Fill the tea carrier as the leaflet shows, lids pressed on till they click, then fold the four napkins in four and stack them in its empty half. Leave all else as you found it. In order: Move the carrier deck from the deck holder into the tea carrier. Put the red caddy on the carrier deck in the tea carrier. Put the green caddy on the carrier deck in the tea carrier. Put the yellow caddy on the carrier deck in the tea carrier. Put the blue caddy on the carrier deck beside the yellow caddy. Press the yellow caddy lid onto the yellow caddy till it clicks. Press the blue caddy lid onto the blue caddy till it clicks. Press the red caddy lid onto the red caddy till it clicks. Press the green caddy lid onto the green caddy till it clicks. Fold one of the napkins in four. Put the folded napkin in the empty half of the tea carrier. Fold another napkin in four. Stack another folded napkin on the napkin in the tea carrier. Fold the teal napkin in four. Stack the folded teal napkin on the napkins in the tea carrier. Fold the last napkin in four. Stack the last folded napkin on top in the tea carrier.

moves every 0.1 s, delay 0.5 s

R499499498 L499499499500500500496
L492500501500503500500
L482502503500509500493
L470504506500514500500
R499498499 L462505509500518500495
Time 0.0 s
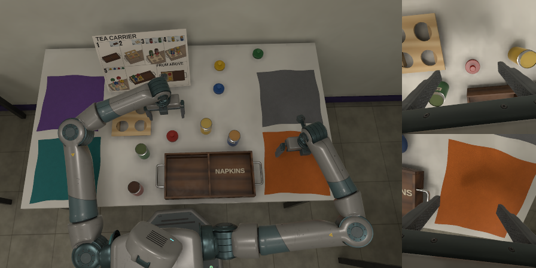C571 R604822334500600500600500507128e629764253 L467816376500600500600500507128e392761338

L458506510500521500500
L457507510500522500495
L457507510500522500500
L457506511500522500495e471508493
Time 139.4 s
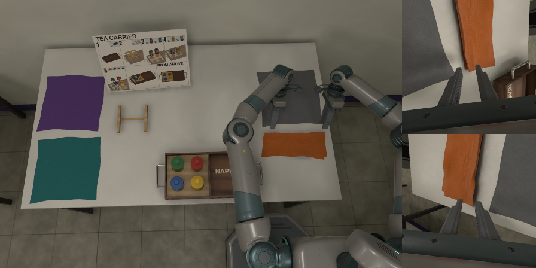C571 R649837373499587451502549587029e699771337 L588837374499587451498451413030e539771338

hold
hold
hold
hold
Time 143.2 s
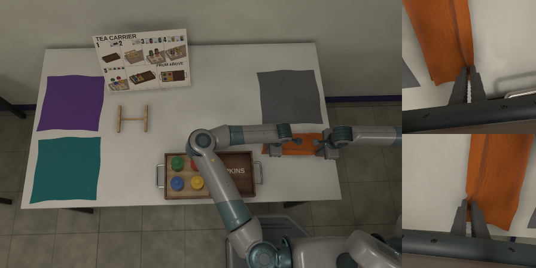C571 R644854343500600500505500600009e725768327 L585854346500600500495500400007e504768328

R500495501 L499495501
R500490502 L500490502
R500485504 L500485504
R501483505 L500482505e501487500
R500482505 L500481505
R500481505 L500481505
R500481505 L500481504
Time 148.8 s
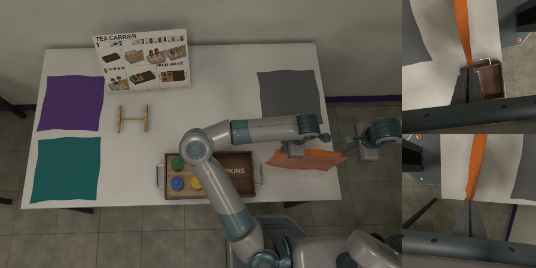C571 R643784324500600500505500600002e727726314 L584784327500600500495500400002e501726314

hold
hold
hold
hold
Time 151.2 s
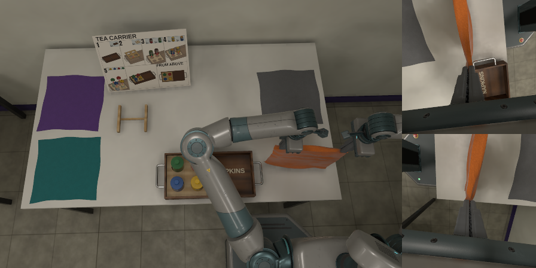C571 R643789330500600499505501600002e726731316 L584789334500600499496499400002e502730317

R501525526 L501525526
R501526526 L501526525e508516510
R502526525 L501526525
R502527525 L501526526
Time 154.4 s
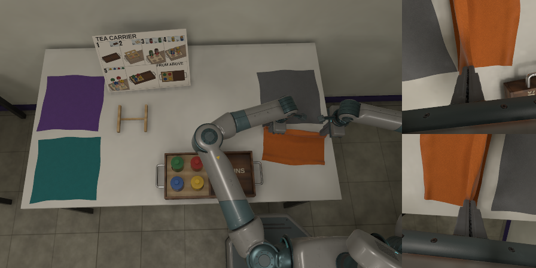C571 R645837361500600500506500600002e723759327 L586837365500600500494500400002e510759330

R499517473 L500518474e494507498
R499518474499501500500 L500517475e497508499
R499516477 L499516478500501500500
R500514481 L499514481
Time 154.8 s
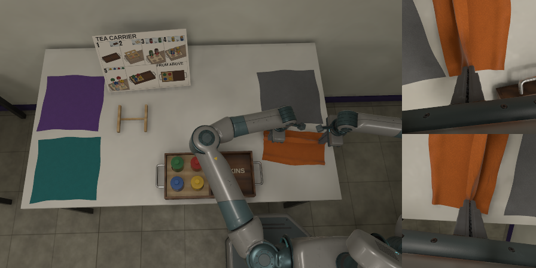C571 R645843353500600500507500600002e725762326 L586843358500600500493500400002e508762329

R499512485 L499512486
R499510488 L500509489
L500506493
hold
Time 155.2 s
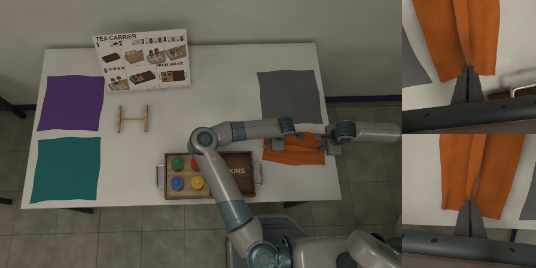C571 R645849345500600500508500600002e726766326 L586849350500600500493500400002e506764328

L500501498
hold
hold
hold
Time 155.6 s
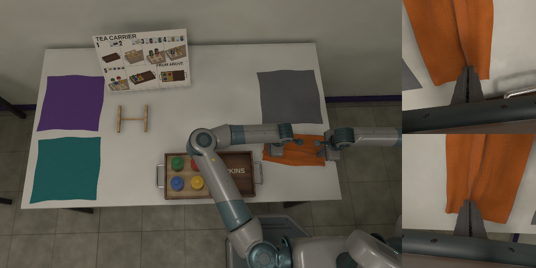C571 R645852340500600500508500600002e727769326 L586853345500600500492500400002e505767328

R500502497500500500507 L500500498500500500510
R500502495500500500513 L500500496500500500514
R500501494 L500500494
R499499494500500500507 L499499493500500500506
R499499494 L499499493
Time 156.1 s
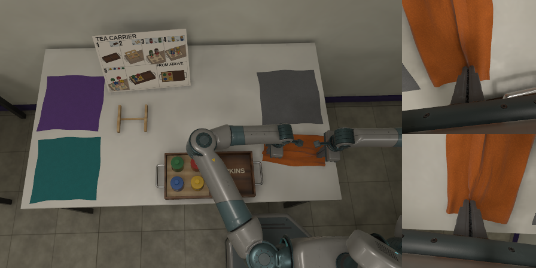C571 R645852340500600500508500600002e727769326 L586853345500600500492500400002e505768328

R499499494500500500506 L499500494500500500506
R500500494 L499500494
R500500494500500500506 L500500494500500500507
R500500493e501497500 L500499493
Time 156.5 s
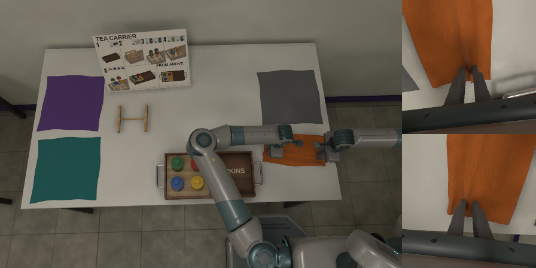C571 R645853339500600500508500600015e727769326 L586854344500600500492500400016e505768328

R499500493500500500507 L500499493500500500506
R499499494 L499499494
R499500494 L499500494
hold
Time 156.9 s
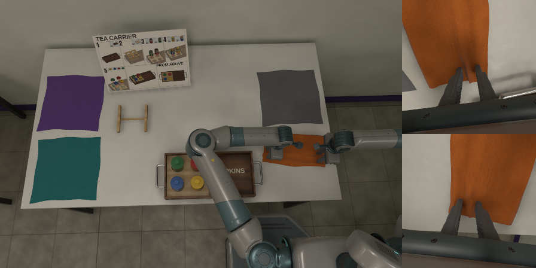C571 R644853337500600500508500600028e727769326 L586854342500600500492500400028e504768328

hold
R500499498
hold
hold
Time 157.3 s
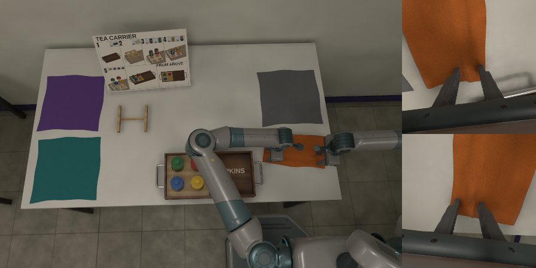C571 R644854335500600500508500600041e727769326 L585854341500600500492500400041e504768327

R500491499 L500492499
R500484499 L500484499
R500476499 L500476499
R500472499 L500472499
R500470499 L500470499
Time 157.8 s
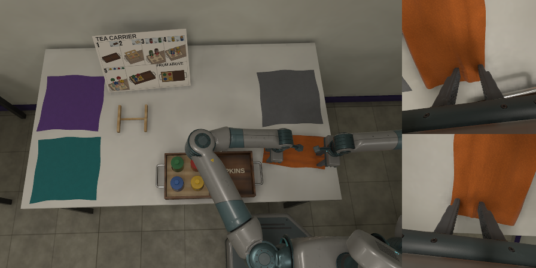C571 R644854335500600500508500600041e727769326 L585854340500600500492500400041e504768327

R500470499 L500469499
R500471499 L500471499
R500474499 L500474499e501483498
R500481499 L500482499
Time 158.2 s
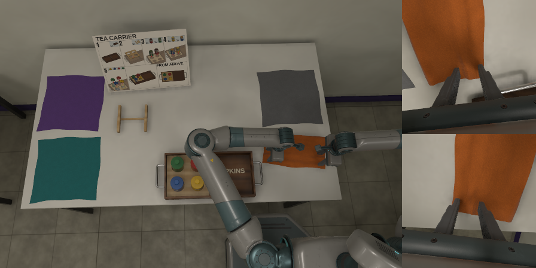C571 R644849335500600500508500600041e727766326 L585849340500600500492500400041e503766327

hold
L500495499
L500498499
hold
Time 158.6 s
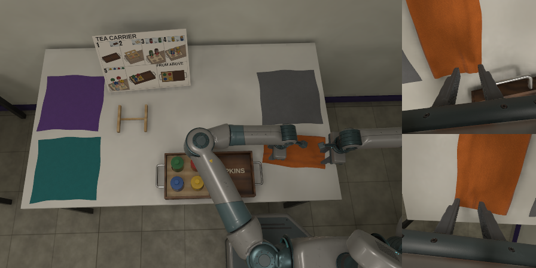C571 R644840335500600500508500600041e727761325 L585840340500600500492500400041e503760326

hold
R500499512 L502499499500497500500
R501499526 L504499500500494500500
R503499542500499500500e495501503 L507500501500490500500
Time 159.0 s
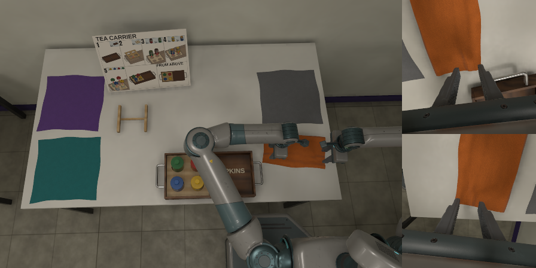C571 R644836335500600500508500600041e728758324 L585836340500600500492500400041e503757326

R504499553e494501504 L509500502500488500503
R504498560501498500500e490501506 L510500502501486500500
R504498563501498500500e486502508 L510499501501486500500
R504498563501498500500 L510499501500485500500
R504498563501498500500 L510499501500485500500
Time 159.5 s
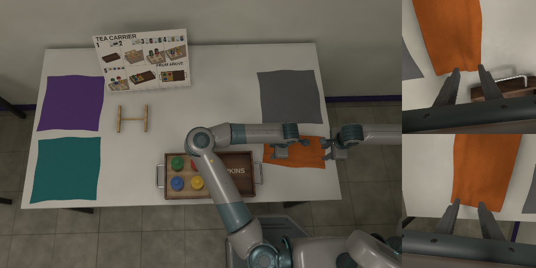C571 R644836339500600499508501600041e727759325 L586836340500600500496500400041e503757326

R504498564501498500500 L510500502500484500500
R504498563501498500497 L511500502500484500500
R503499556 L513501503500481500500
R503500548502498500500 L515502503500479499503
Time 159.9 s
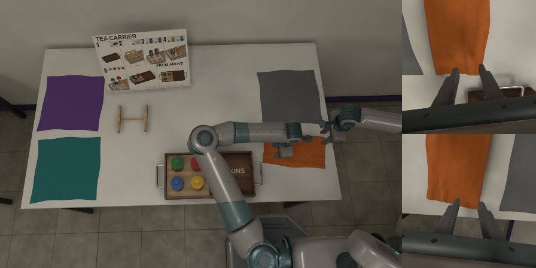C571 R646836358500600499506501600041e724759326 L589836341500600500511500401044e506757327

R502501539e476503510 L517504503500477499500
R501501532 L517504503501476500500
R500501528501499499500 L517505504501475500500
R499501525501498500500 L517505504500475500500e518500507
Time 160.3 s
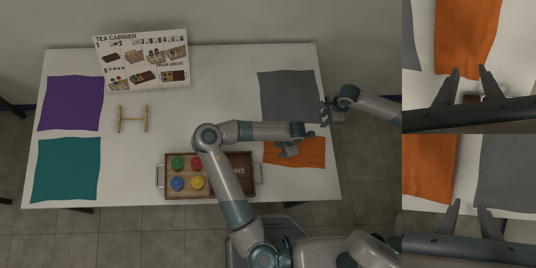C571 R647835379500600499504502600038e718761330 L593837342499600500528500404044e509756329

R500502523 L517505504500475500500
R500502522 L517504504500475500500
R500502522501499500500 L517504504500475500500
R500502522501499500497 L517505504500475500500
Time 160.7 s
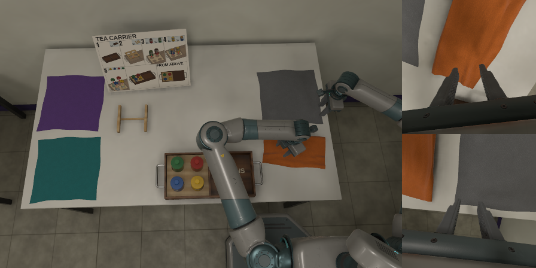C571 R648836392500600499502501600038e710762333 L598838343500600500552500414047e514757331

R499502522 L517505504500476500500
R500502522500499499500 L517505504501476500500
R500502522500498499500 L517504503501475500500
R500502522 L516505504501475499500
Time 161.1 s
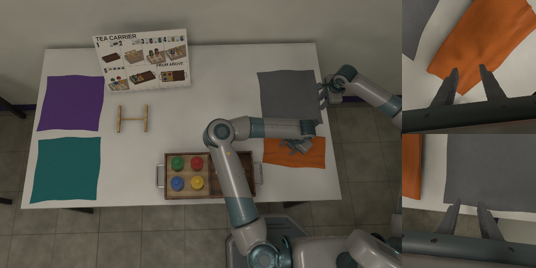C571 R648837400499600499501501600038e705763335 L603840345500600500573500432047e520757333

R500502522501498500500 L517506503500475499500
R500501521 L516508504500476499500
R500501518 L514514503500480500500e516507504
R500500513 L511520502500484500500
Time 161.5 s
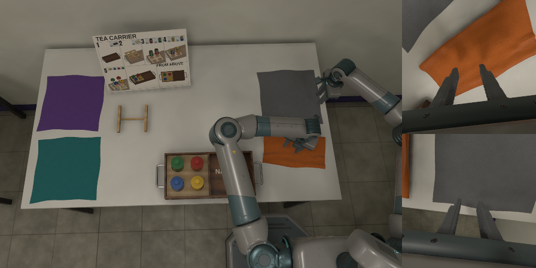C571 R648838407500600499499501600035e698765337 L609842346499600500589501455047e526758335

R500500507 L506522501
L503521499
L501516499
L500512499
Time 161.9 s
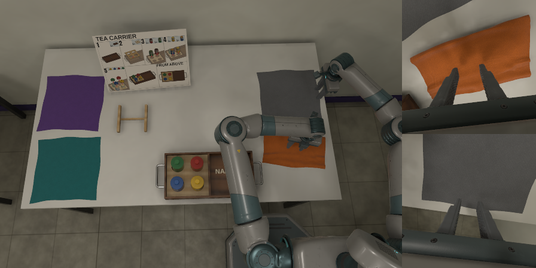C571 R648839415500600499497501600035e689767339 L614844348500600500598500481047e531760337

L500508499
L500506500
L500504500
hold
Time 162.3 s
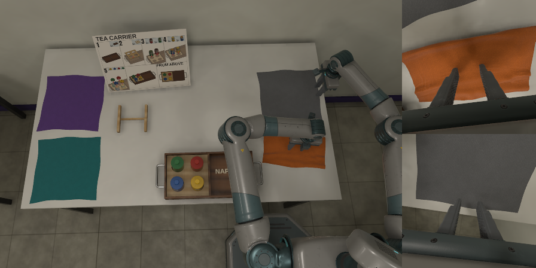C571 R648839418500600500497500600035e683768340 L616851348500600499600500491047e535763337

hold
hold
L499502499500500500494
hold
